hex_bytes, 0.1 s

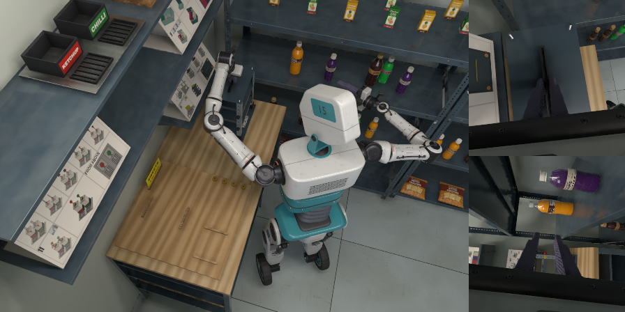R 544 1460 1405, -70 8 71, 4 100 -8, 32. L -17 1392 1383, 12 91 40, 96 0 -29, 11. Base. Camera 1727, -1 83 55, 100 1 0

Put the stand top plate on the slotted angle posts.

800800800800800800C09800800800800800800C32800800800
